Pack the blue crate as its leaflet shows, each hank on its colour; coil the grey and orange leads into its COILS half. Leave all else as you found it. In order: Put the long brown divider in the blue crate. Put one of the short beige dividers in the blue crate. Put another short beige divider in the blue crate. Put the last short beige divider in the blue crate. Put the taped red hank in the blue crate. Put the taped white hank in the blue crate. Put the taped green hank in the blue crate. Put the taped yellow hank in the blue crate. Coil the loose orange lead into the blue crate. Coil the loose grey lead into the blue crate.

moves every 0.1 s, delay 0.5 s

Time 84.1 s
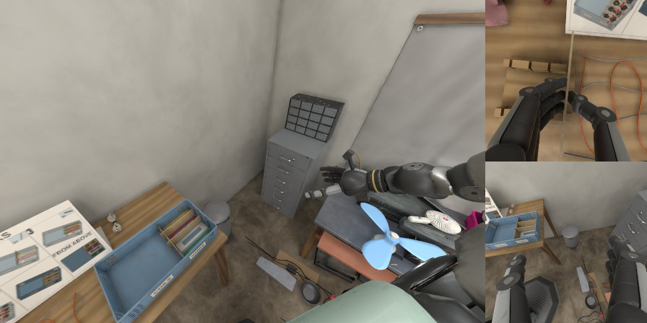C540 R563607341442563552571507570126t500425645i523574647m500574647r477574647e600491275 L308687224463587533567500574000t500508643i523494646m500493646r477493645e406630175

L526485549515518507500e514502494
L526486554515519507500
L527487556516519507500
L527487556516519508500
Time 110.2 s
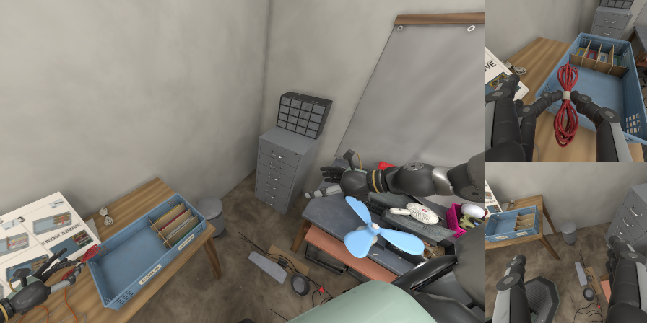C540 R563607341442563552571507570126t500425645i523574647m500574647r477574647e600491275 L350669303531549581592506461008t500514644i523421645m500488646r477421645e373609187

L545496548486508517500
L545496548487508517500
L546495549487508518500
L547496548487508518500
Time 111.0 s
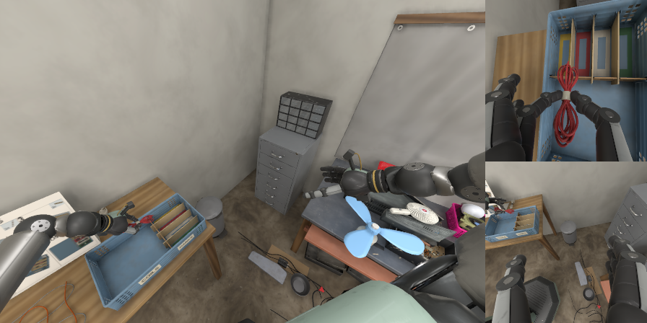C540 R563607341442563552571507570126t500425645i523574647m500574647r477574647e600491274 L384668343511587548570527434008t500514644i523422645m500488646r477422645e373611232

hold
Lt500490496m500515493r500500499
Lt500494498i500501500m500510496
Lt500495498i500499500m500508497
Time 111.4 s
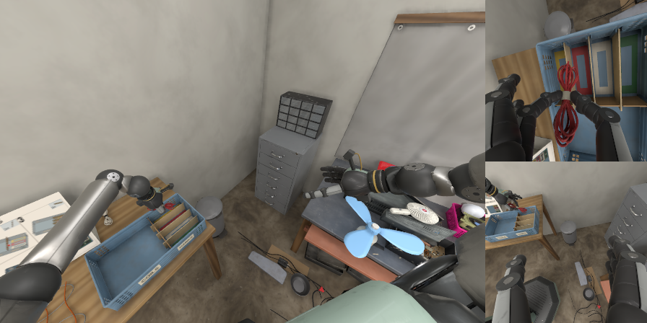C540 R563607340442563552571507570126t500425645i523574647m500574647r477574647e600491274 L404668364493595530553529420008t500514644i523422645m500488646r477422645e390604267

L501500500r500499499
L501500500i500498499r500498499
hold
L500499498
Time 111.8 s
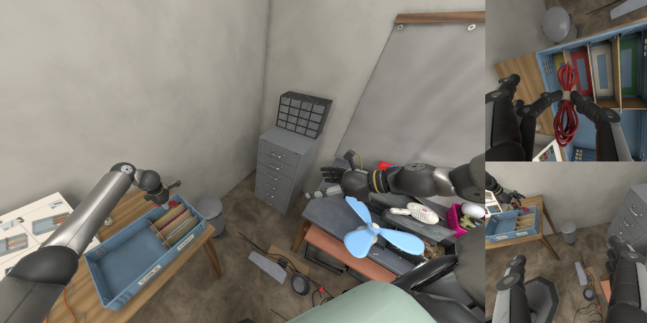C540 R563606340442563552571507570126t500425645i523574647m500574647r477574647e600490274 L406668366490596527551529419008t500514644i523422645m500488646r477422645e396600275

hold
hold
L503509497502498501500
L506520496504497502500
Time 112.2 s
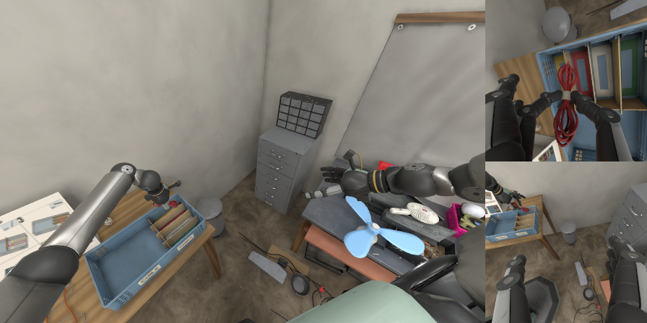C540 R563607340442563552571508570126t500425645i523574647m500574647r477574647e599491274 L406668366490596527551528419009t500515645i523421645m500488646r477421644e396600274

L504525495t500494498i500499500m500509496
L502522497502499500500t500495498m500508497
L500522498
L500523499
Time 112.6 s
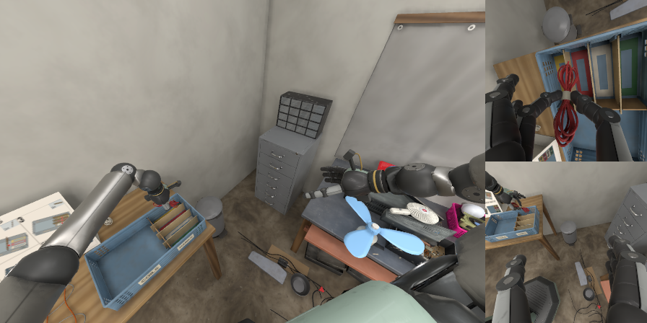C540 R563607340442563552571507570126t500425645i523574647m500574647r477574647e600491274 L406668366490596528551529419009t500515645i523421644m500488646r477421644e397600275

L500521499t500494498m500509496
L500518499i500501500
L500515499t500495498m500508497r500500501
L499513498
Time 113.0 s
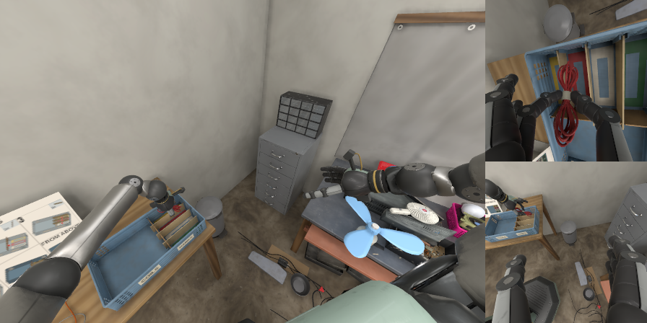C540 R563607340442563552571508570126t500425645i523574647m500574647r477574647e600491274 L408679365487594531553532422009t500515645i523420644m500488646r477421644e397606271

L499507498
Li500499500
Lr500499499
hold
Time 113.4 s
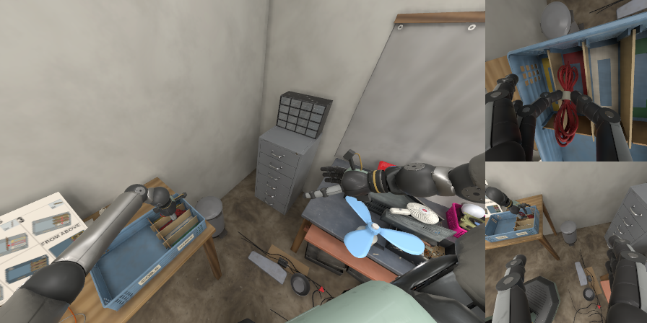C540 R563607340442563552571508570126t500425645i523574647m500574647r477574647e600491274 L408688365487594531553533422009t500515645i523420644m500488646r477420644e398608270

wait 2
L499499498
L499498497
L499498498
hold
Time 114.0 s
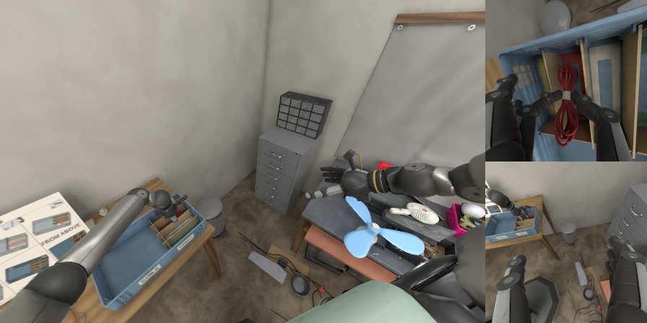C540 R563607340442563552571508570126t500425645i523574647m500574647r477574647e600491274 L408691365487594531553533422009t500515645i523420644m500488646r477420644e399609270

hold
hold
Ri500502499r500502499
Ri500510496r500510496
Ri500517491r500517491
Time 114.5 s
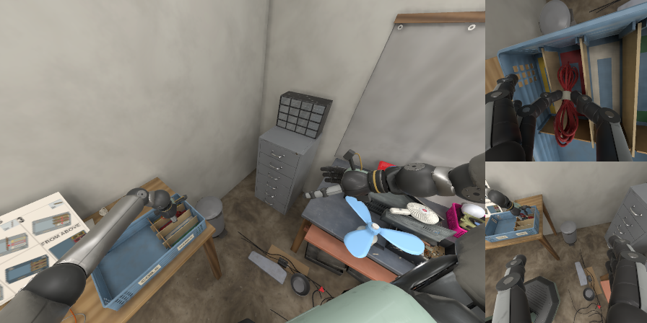C540 R563607340442563552571508570126t500425645i523574647m500574647r477574647e600491274 L408691365487594531553533422009t500515645i523420644m500488646r477419644e399610269

Ri500516492r500516492
Ri500516490r500516490
Ri500513491r500513491
Ri500507494r500507494
Ri500504496r500504496
